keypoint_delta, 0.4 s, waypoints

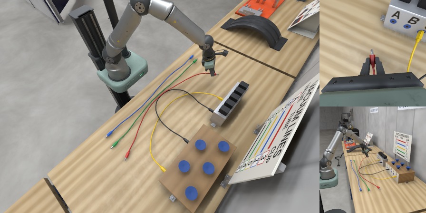R 289 736 663, 36 93 -10, -26 0 -96, 16. Base. Camera 822, -5 86 51, 100 6 0

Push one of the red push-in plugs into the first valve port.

R559511453486501451481501488
